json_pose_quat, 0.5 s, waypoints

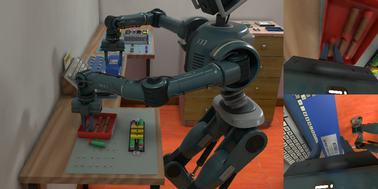R 427 -352 131, 0 0 -100, -98 18 0, 58. L 576 91 22, 1 1 -100, -96 27 0, 16. Base. Camera 581 1320 711, -16 -90 -41, -99 17 1
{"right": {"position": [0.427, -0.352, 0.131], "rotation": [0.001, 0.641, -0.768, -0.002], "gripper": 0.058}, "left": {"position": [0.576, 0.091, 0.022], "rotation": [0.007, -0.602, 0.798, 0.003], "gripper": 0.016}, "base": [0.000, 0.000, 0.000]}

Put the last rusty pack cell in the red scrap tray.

{"right": {"gripper": 0.049}, "left": {"position": [0.576, 0.091, 0.030], "gripper": 0.031}}
